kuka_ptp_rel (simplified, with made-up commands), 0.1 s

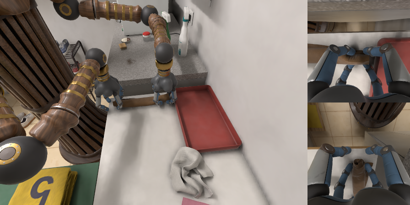R joints 32 73 -99 135 72 -96 34, 412 -25 838, 0 0 -100, 36 93 0, 65, tips 0 -45 178, 42 0 179, 0 40 178, -41 0 178. L joints 34 80 -94 100 79 -88 -44, 674 89 837, 0 0 -100, 36 93 0, 41, tips 0 32 176, 28 0 175, 0 -28 175, -28 0 174. Torso joints 252. Base. Camera 834 -444 1419, -26 62 -74, 94 33 -5

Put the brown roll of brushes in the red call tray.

R: PTP_REL {A1 0.03, A2 0.02, A3 0.03, A4 -0.04, A5 0.02, A6 0.01, A7 -0.07}
R: GRIP(36.1)
R: SET_thumb({thumb_x 0.0, thumb_y 5.4, thumb_z -2.5})
R: SET_index({index_x -7.1, index_y 0.0, index_z -3.4})
R: SET_middle({middle_x 0.1, middle_y -6.8, middle_z -3.4})
R: SET_ring({ring_x 7.3, ring_y -0.1, ring_z -3.4})
L: GRIP(43.7)
L: SET_middle({middle_x 0.0, middle_y -1.0, middle_z 0.7})
